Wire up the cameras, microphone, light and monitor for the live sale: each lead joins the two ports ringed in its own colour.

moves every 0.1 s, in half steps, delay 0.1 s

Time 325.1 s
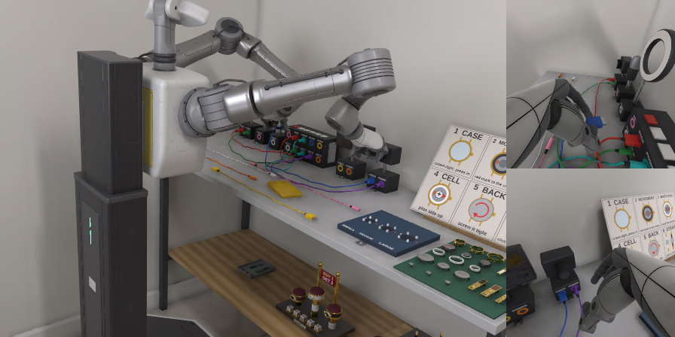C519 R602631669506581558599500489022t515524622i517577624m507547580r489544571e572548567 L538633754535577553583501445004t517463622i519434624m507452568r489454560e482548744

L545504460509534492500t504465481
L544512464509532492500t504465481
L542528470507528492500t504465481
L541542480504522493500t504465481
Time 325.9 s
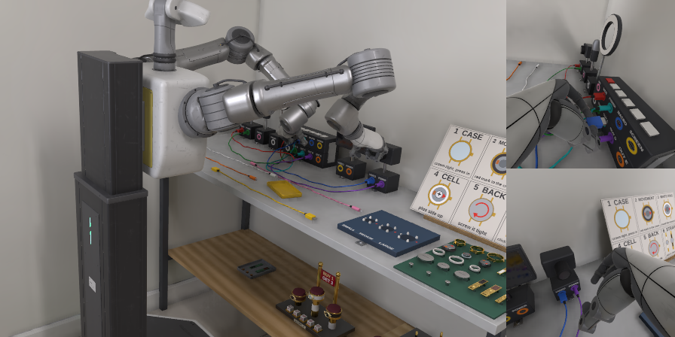C519 R602631669506581558599500489022t515524622i517577624m507547580r489544571e572548567 L557644747555570545563500422004t517463622i519434624m507452568r489454560e491556736

L520512522t504465481
Lt504465480
L499498502t504465480i508537473
Lt504465481
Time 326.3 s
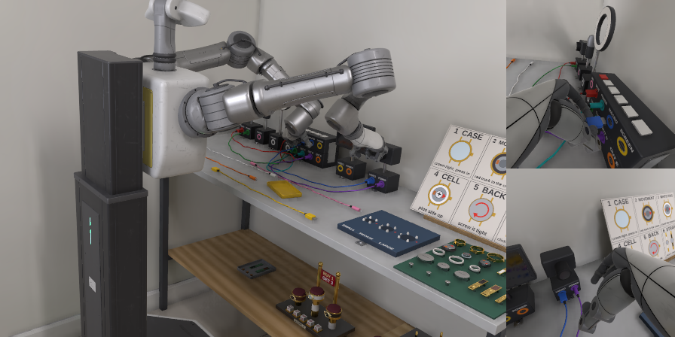C519 R602631669506581558599500489022t515524622i517577624m507547580r489544571e572548567 L560646750555570545563500422004t517463622i519433624m507452568r489454560e492559736

L497498501t504465481
Lt504465481
Lt504465481
Lt504465481
Lt504465481
Lt504465481
L500498500497500501500t504465481
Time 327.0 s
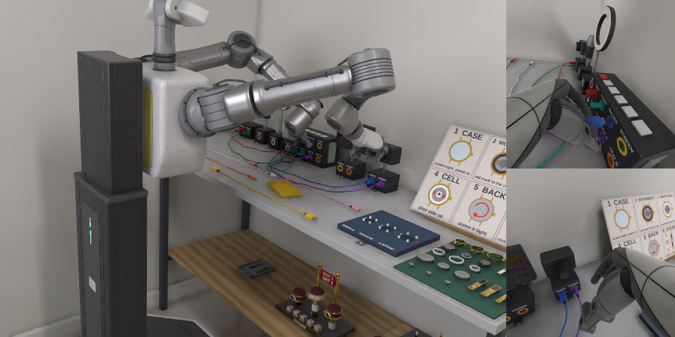C519 R602631669506581558599500489022t515524622i517577624m507547580r489544571e572548567 L560646750555570545563500422004t517463622i519433624m507452568r489454560e492559736

L504496501497500503500t504465481
L506496502497500503500t504465481
L506496502495500502500t504465480
L505496504t504465480
